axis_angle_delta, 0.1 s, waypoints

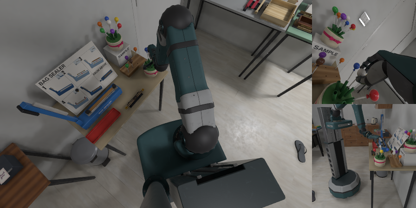R 697 0 201, 51 2 -86, 86 -7 50, 23, tips 15 29 125, 22 68 127, 3 65 127. Camera -2 157 938, 40 -11 -91, -27 -96 0

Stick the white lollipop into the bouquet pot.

position: 0.0 0.0 -0.1; rotation: 0.26 -0.50 0.83 0.2; gripper: 0.9; thumb: 0.1 0.5 -0.1; index: 0.0 -0.2 -0.1; middle: 0.0 -0.3 -0.1
